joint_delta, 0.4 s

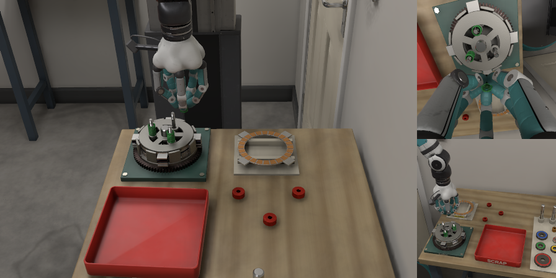R joints -5 26 126 0 29 -110, 475 34 996, 0 0 -100, -42 91 0, 12, tips 0 -13 146, 13 -4 146, 8 12 146, -9 11 146, -13 -4 146. Torso joints 816. Base. Camera 1372 173 1562, -80 -8 -59, -7 100 -5

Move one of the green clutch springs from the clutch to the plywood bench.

R426588380506528569488t500510495i486505492m492487492r509488492l514505492
